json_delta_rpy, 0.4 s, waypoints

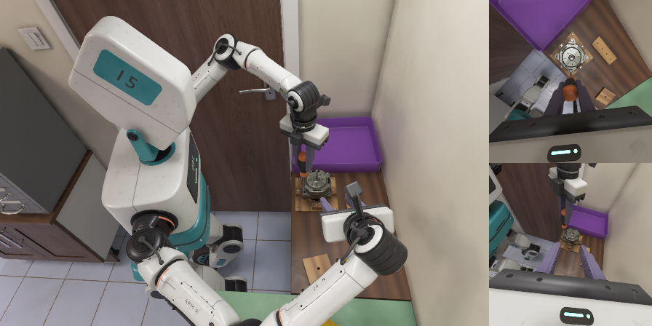R 505 -183 324, -1 77 -64, 100 0 0, 50. L 467 22 233, -1 0 -100, 71 -70 -1, 29. Base. Camera 347 -581 970, -6 66 -75, 99 -8 -15

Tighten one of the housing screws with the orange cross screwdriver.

{"right": {"position": {"x": 0.4, "y": -0.1, "z": -0.4}, "rotation": {"roll": 0.0, "pitch": 0.1, "yaw": 0.0}}, "left": {"position": {"x": 1.8, "y": 1.7, "z": -3.9}, "rotation": {"roll": 0.0, "pitch": -0.1, "yaw": -51.8}, "grip": 0.00}, "base": {"forward": -0.2, "left": 0.0, "turn_left": 0.0}}
